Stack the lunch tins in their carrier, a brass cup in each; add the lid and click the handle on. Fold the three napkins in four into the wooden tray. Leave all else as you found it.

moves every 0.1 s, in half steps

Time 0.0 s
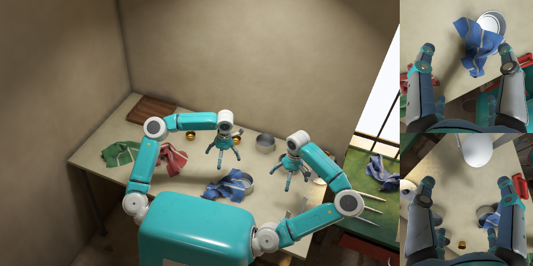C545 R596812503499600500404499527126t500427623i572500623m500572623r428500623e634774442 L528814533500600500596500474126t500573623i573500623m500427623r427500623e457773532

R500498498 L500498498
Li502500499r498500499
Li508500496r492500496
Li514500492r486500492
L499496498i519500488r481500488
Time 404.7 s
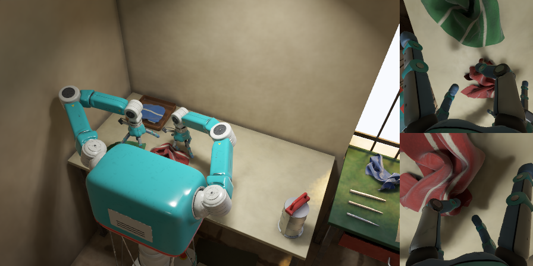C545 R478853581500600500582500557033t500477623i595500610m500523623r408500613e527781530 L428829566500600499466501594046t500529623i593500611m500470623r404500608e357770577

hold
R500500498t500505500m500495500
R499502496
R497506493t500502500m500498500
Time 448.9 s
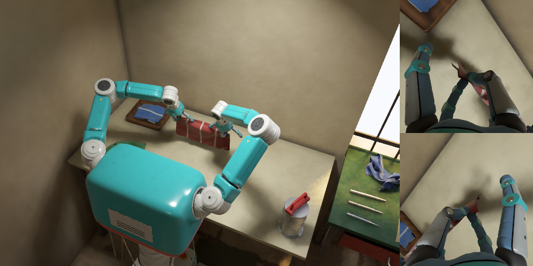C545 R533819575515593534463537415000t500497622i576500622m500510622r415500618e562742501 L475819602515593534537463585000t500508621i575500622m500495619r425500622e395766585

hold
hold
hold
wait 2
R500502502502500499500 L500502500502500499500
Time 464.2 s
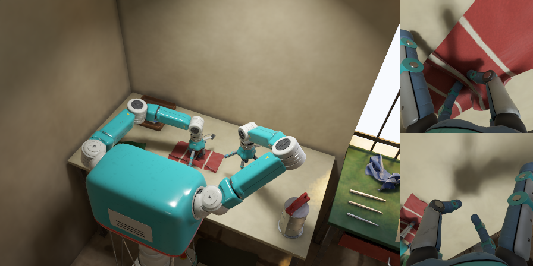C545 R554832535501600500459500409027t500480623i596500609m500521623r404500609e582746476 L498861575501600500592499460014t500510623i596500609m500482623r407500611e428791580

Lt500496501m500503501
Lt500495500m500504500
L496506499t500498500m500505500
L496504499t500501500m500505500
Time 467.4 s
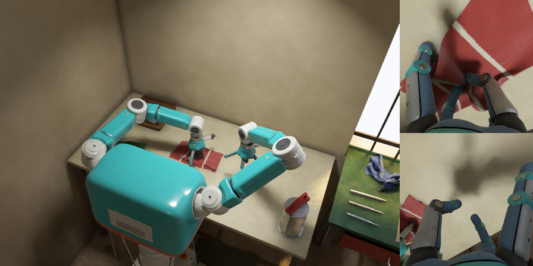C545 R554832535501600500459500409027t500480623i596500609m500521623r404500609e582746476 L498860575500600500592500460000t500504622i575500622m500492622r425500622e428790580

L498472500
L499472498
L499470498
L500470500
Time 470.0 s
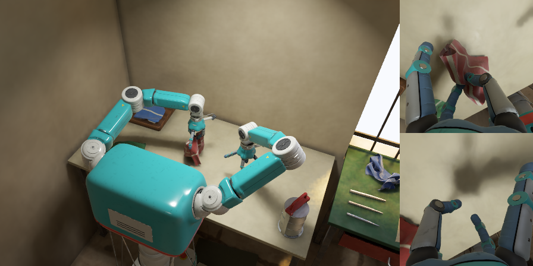C545 R554832535501600500459500409027t500480623i596500609m500521623r404500609e582746476 L498826574500600500592500460000t500504622i575500622m500492622r425500622e426772579

L485458511502492499500
L477466521503486497500
L471474528503484497500
L468480530504482499500
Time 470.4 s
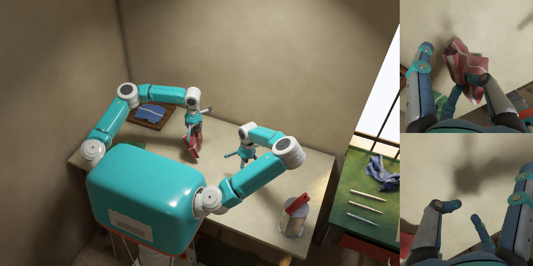C545 R554832535501600500459500409027t500480623i596500609m500521623r404500609e582746476 L493819579502600502595499468000t500504622i575500622m500492622r425500622e421768581

L468484532504482499500
L468486533505482497500
L468486533505482497500
L466486531504482499500
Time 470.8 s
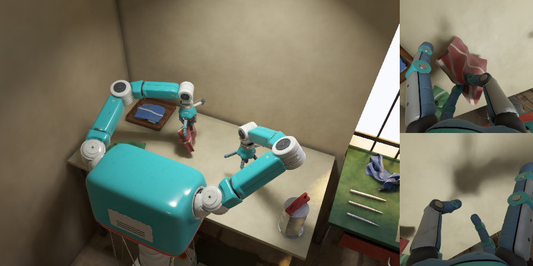C545 R554832535501600500459500409027t500480623i596500609m500521623r404500609e582746476 L487816587503600506598498481000t500504622i575500622m500492622r425500622e413766582

L466486531504482499500
L468488533505482497500
L468492533503480495500
L468494533504478493500
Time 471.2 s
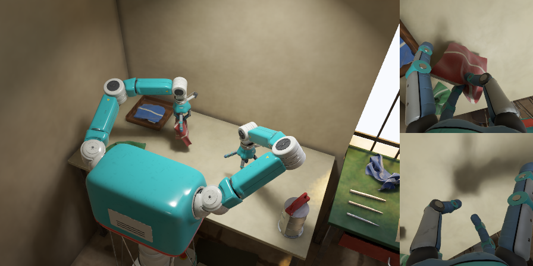C545 R554832535501600500459500409027t500480623i596500609m500521623r404500609e582746476 L481814593504600509600497493000t500504622i575500622m500492622r425500622e406765584

L465494535504476493500
L465496535502476492500
L465498535502478492500
L467496535504478493500
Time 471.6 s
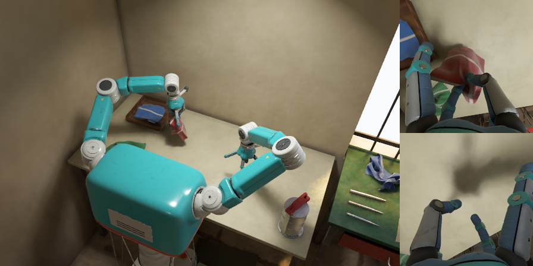C545 R554832535501600500459500409027t500480623i596500609m500521623r404500609e582746476 L472814602508599512599490513000t500504622i575500622m500492622r425500622e397765585

L468496533504478493500
L468496533504478493500
L468498533502478492500
L468498533502478492500
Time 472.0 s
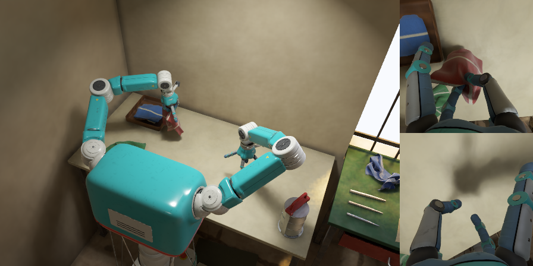C545 R554832535501600500459500409027t500480623i596500609m500521623r404500609e582746476 L466814610512598516594484529000t500504622i575500622m500492622r425500622e389766585

L465496535504478493500
L468496533504476493500
L468496533504476493500
L468496533504478493500
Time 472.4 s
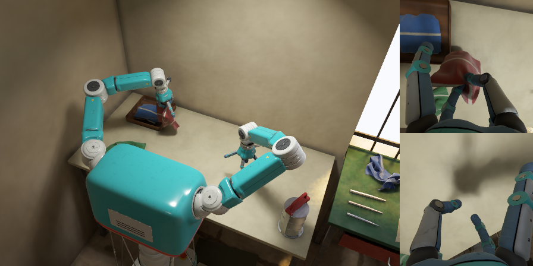C545 R554832535501600500459500409027t500480623i596500609m500521623r404500609e582746476 L459814618514597520587478545000t500504622i575500622m500492622r425500622e383767585

L468496533502478492500
L468498533502478492500e479496495
L467498535504478493500
L468496533504478493500
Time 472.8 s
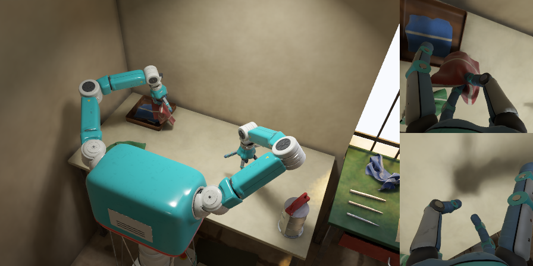C545 R554832535501600500459500409027t500480623i596500609m500521623r404500609e582746476 L452814626516596524577472558000t500504622i575500622m500492622r425500622e377766584

L466496533504478493500
L466498533504478493500
L468498533502478492500
L468496533502478492500
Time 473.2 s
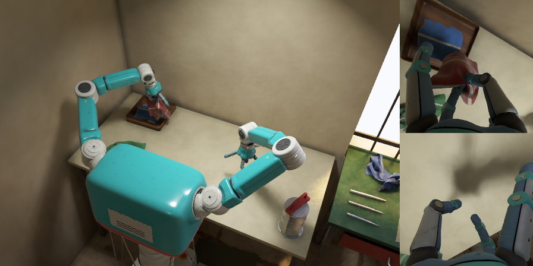C545 R554832535501600500459500409027t500480623i596500609m500521623r404500609e582746476 L445814634517594529564467569000t500504622i575500622m500492622r425500622e373767583

L468496533503476495500
L467496535503476495500
L468498533504478493500
L468498533504478493500
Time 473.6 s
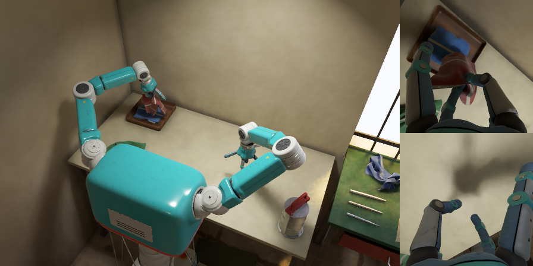C545 R554832535501600500459500409027t500480623i596500609m500521623r404500609e582746476 L438814642516593534549463579000t500504622i575500622m500492622r425500622e370768582

L470496530502480492500
L475496527501482494500
L481496518503488497500
L488498509503492497500
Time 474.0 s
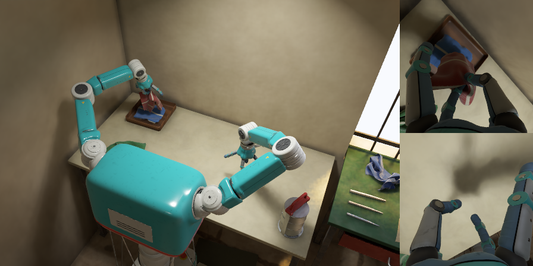C545 R554832535501600500459500409027t500480623i596500609m500521623r404500609e582746476 L432814649516591537537460584000t500504622i575500622m500492622r425500622e369769582

hold
L498496500
hold
hold
